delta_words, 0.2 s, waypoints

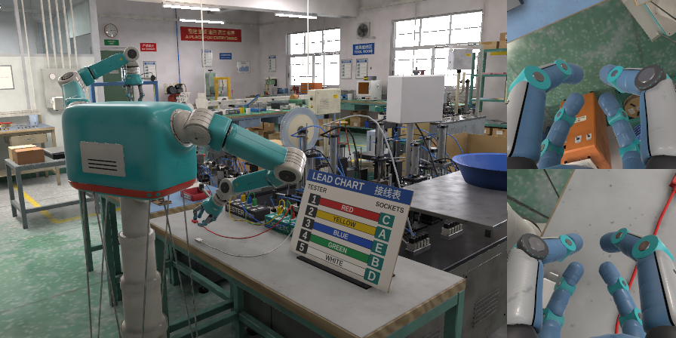R -223 560 1689, -61 70 36, 78 49 38, 25, tips 0 -19 123, 19 0 123, 0 19 123, -19 0 123. L -544 118 2074, 1 100 -1, 88 -1 -47, 24, tips 0 19 123, 19 0 123, 0 -19 123, -19 0 123. Base. Camera 628, 0 21 98, 100 2 0

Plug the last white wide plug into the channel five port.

R left 8 down 10 near 7 tipaway 0 open 1t500500500i500500500m500500500r500500500 L right 0 tipaway 0 close 1t500500500i500500500m500500500r500500500 B500500500
